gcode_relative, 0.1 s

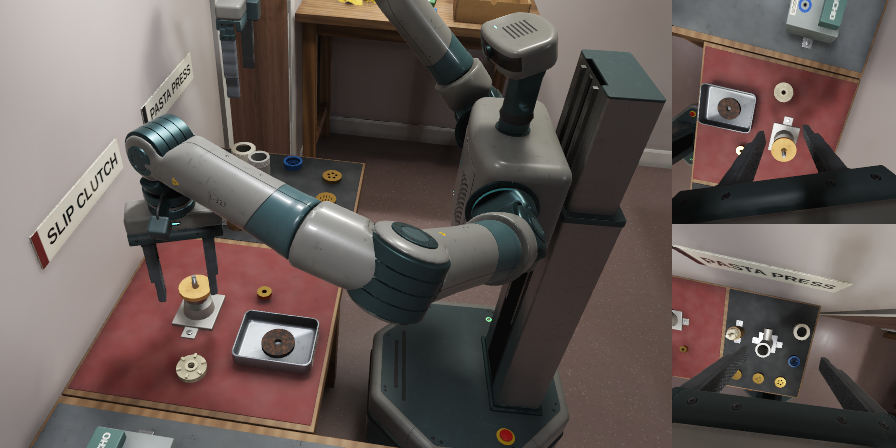R 613 -38 252, 0 0 -100, 0 -100 0, 128. L 600 435 115, 0 0 -100, 95 32 0, 67. Base. Camera 330 1034 770, 5 -77 -64, -99 -10 4

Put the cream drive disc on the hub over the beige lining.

T2 G91 G1 X-3.6 Y17.7 Z-9.4
